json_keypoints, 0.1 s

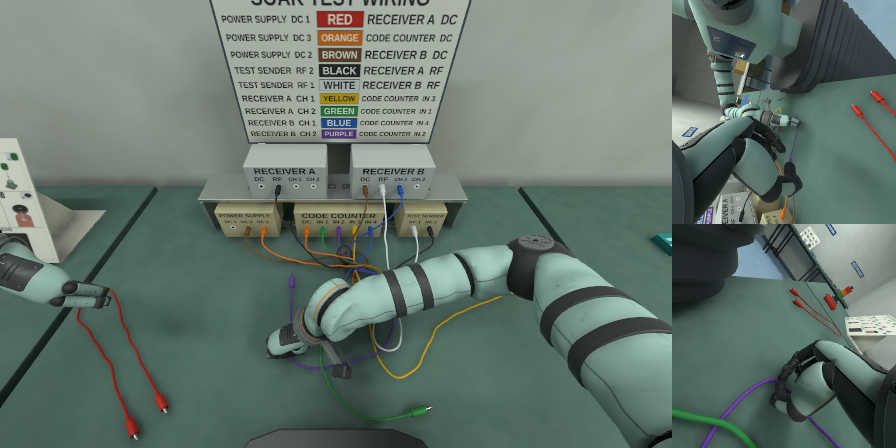R 311 94 0, 5 0 -100, -10 100 0, 0, tips 15 32 91, 17 44 91, 5 38 52. L 334 353 200, 32 -12 -94, 34 94 -1, 8, tips 15 -25 90, 14 -55 92, 5 -36 62. Base. Head 0 39. Camera 151 2 554, 68 0 -73, 0 -100 0
{"right": {"points": [304.7, 93.9, 120.3, 312.2, 84.2, 0.5, 310.2, 104.1, 0.5], "thumb": [15.1, 32.2, 91.0], "index": [16.8, 43.6, 91.4], "middle": [5.4, 38.0, 52.3]}, "left": {"points": [294.9, 368.1, 313.0, 338.6, 366.5, 200.4, 328.9, 340.0, 200.5], "thumb": [14.6, -24.7, 90.3], "index": [14.5, -54.7, 91.7], "middle": [5.3, -36.5, 62.5]}, "base": [0.0, 0.0, 0.000], "head": [0.000, 0.681]}

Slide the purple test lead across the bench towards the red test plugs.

{"right": {"points": [288.8, 102.2, 120.2, 295.6, 92.0, 0.4, 294.8, 112.0, 0.4], "thumb": [15.5, 40.2, 86.6], "index": [17.8, 36.8, 87.2], "middle": [5.4, 37.3, 53.0]}, "left": {"points": [295.0, 368.0, 312.9, 338.8, 366.8, 200.3, 329.0, 339.9, 200.4], "thumb": [14.4, -24.7, 90.3], "index": [14.2, -54.4, 91.6], "middle": [5.1, -37.0, 62.4]}, "base": [-0.1, 0.0, 0.000]}
